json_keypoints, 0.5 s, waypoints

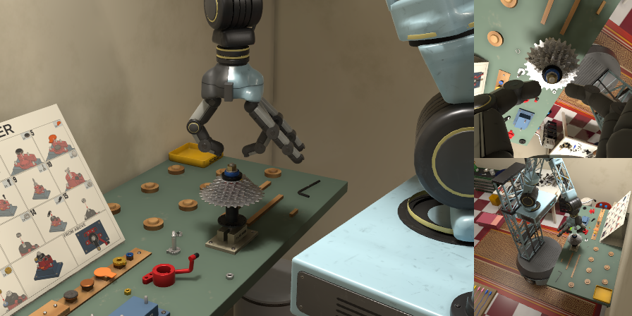R 524 -75 187, 0 0 -100, -84 -54 -1, 34, tips 0 -29 158, 30 123 158, 0 28 160, -30 123 159. Camera -206 791 618, 60 -72 -36, -77 -64 0
{"arm": {"points": [523.2, -75.2, 307.3, 546.5, -60.4, 187.5, 501.1, -89.6, 187.2], "thumb": [0.0, -29.4, 158.2], "index": [30.3, 123.0, 158.2], "middle": [0.0, 27.8, 160.3], "ring": [-30.3, 122.8, 158.8]}}

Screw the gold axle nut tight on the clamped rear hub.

{"arm": {"points": [509.4, -73.9, 377.3, 543.2, -52.1, 257.5, 476.2, -95.2, 257.2], "thumb": [0.0, -42.2, 166.6], "index": [30.3, 124.1, 156.8], "middle": [0.0, 40.5, 169.3], "ring": [-30.3, 124.8, 156.7]}}
